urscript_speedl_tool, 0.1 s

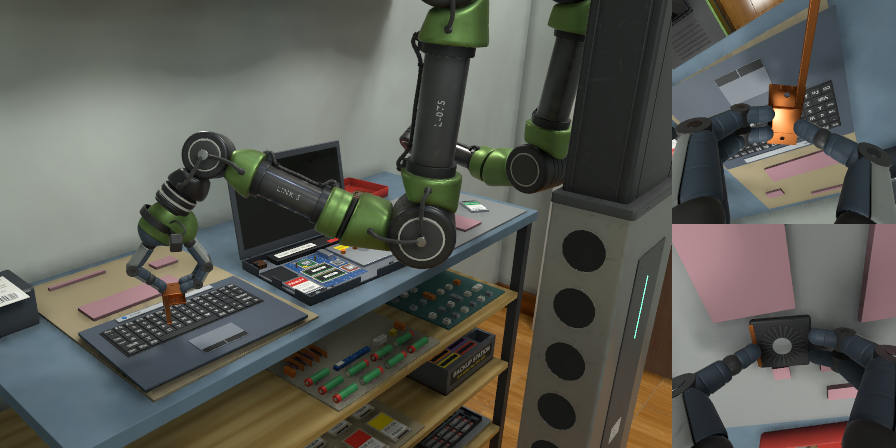R 262 577 1572, 0 100 0, -74 0 -68, 47, tips 0 -32 129, 12 32 131, -12 32 131. L -258 477 927, 0 100 0, -95 0 -30, 19, tips 0 18 129, 12 -17 131, -12 -17 131. Base. Camera 1441, 1 36 93, 100 -2 0

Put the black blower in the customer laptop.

speedl(in_tool([-0.001, 0.004, -0.011, 0.00, 0.00, 0.00]), a=5) # right
rq_move(191) # right
set_thumb([0.000, 0.000, 0.000]) # right
set_index([0.000, 0.000, 0.000]) # right
set_middle([0.000, 0.000, 0.000]) # right
speedl(in_tool([0.000, 0.000, 0.000, 0.00, 0.00, 0.00]), a=5) # left
rq_move(247) # left
set_thumb([0.000, 0.000, 0.000]) # left
set_index([0.000, 0.000, 0.000]) # left
set_middle([0.000, 0.000, 0.000]) # left
set_base([0.000, 0.000, 0.00])
